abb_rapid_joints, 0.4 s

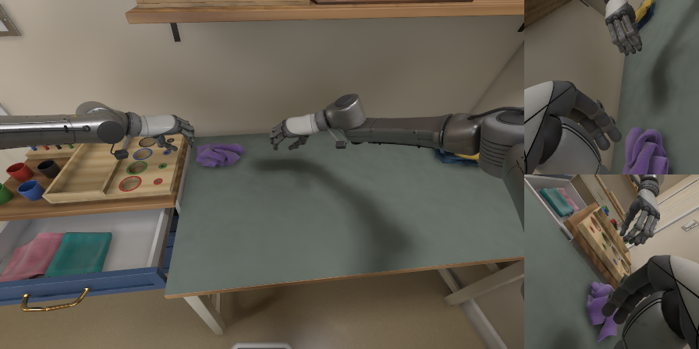R joints 76 50 -96 74 -14 33 66, 725 -74 922, 33 29 -90, -10 96 28, 39, tips 14 23 134, 25 78 136, 7 79 135, -11 79 131. L joints 76 76 -89 109 99 -12 -30, 696 262 953, 40 -13 -91, -37 88 -29, 37, tips 14 -24 134, 25 -78 135, 7 -78 135, -12 -78 131. Torso joints 696. Base. Head 0 46. Camera 132 1 1396, 70 0 -72, 0 -100 0
T_ROB_R: MoveAbsJ [76.3,49.6,-95.8,73.8,-13.8,33.1,66.0], vmax, fine, tool0;
T_ROB_R: g_MoveTo 38.7;
T_ROB_R: Set_thumb [14.1,23.4,134.1];
T_ROB_R: Set_index [24.8,78.2,135.8];
T_ROB_R: Set_middle [6.9,78.6,135.2];
T_ROB_R: Set_ring [-11.4,79.2,131.3];
T_ROB_L: MoveAbsJ [75.9,76.3,-89.1,108.6,99.1,-12.2,-30.4], vmax, fine, tool0;
T_ROB_L: g_MoveTo 37.2;
T_ROB_L: Set_thumb [14.2,-24.3,134.3];
T_ROB_L: Set_index [25.1,-77.7,135.4];
T_ROB_L: Set_middle [6.6,-77.7,135.4];
T_ROB_L: Set_ring [-11.6,-78.3,131.4];
Set_torso [696.3];
Set_base [0.0,0.0,0.0];
Set_head [0.1,45.9];

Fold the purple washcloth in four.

T_ROB_R: MoveAbsJ [76.5,50.3,-95.8,75.1,-14.1,32.4,66.3], vmax, fine, tool0;
T_ROB_R: g_MoveTo 39.4;
T_ROB_R: Set_thumb [14.2,23.2,134.1];
T_ROB_R: Set_middle [6.8,78.1,135.1];
T_ROB_R: Set_ring [-11.4,78.7,131.2];
T_ROB_L: MoveAbsJ [76.2,76.9,-89.6,109.5,98.3,-11.9,-29.5], vmax, fine, tool0;
T_ROB_L: Set_thumb [14.3,-24.0,134.3];
T_ROB_L: Set_index [25.1,-77.8,135.3];
T_ROB_L: Set_middle [6.6,-77.8,135.4];
Set_base [69.3,-0.1,0.0];
